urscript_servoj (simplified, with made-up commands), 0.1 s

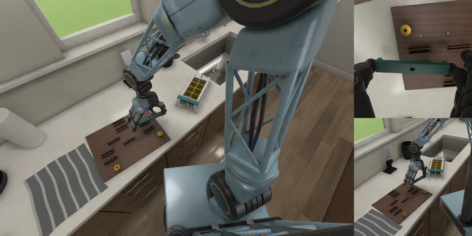R joints -17 14 21 127 -7 39 -68, 449 291 1046, 0 1 -100, -37 93 1, 132, tips 0 -80 176, 30 96 175, 0 75 179, -30 107 171. Torso joints 537. Camera 10 195 1676, 55 -6 -83, -11 -99 0
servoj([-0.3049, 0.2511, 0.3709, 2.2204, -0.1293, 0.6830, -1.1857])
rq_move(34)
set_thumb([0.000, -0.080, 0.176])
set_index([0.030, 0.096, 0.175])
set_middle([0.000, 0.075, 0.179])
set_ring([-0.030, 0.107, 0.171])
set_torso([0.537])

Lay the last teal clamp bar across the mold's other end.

servoj([-0.2532, 0.2599, 0.2727, 2.1748, -0.1020, 0.7168, -1.2258])
rq_move(59)
set_thumb([0.000, -0.045, 0.179])
set_index([0.030, 0.095, 0.176])
set_middle([0.000, 0.022, 0.177])
set_ring([-0.030, 0.106, 0.171])
